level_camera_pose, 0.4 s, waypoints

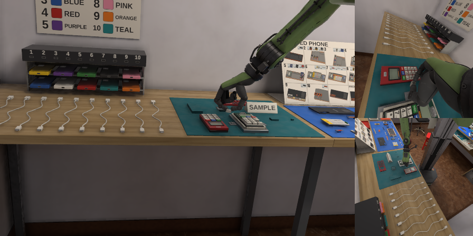R 193 312 1059, -3 99 -13, -90 3 43, 4, tips 18 33 107, 19 59 108, 6 45 65, -10 42 58. Base. Camera 355, 2 31 95, 100 -7 0
R548578515497599487410503543004t500500500i500500500m500500500r500500500 B500500500

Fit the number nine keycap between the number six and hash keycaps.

R561578511500597474400501502000t500504498i501495498r500499501
